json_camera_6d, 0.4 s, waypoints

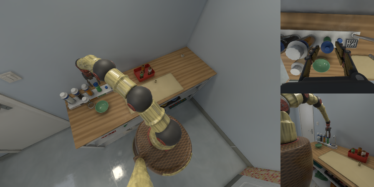R -455 -99 1044, 0 47 88, 84 -48 26, 62. Base. Camera 1054, 1 -47 -88
{"arm": {"position": [-0.455, -0.099, 1.044], "rotation": [-0.541, -0.744, 0.391, 0.841, -0.477, 0.256], "gripper": 0.062}, "base": [0.000, 0.000, 0.000]}

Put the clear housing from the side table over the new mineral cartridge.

{"arm": {"position": [-0.454, -0.112, 1.015], "rotation": [-0.553, -0.738, 0.388, 0.833, -0.487, 0.260], "gripper": 0.062}, "base": [0.000, 0.000, 0.000]}
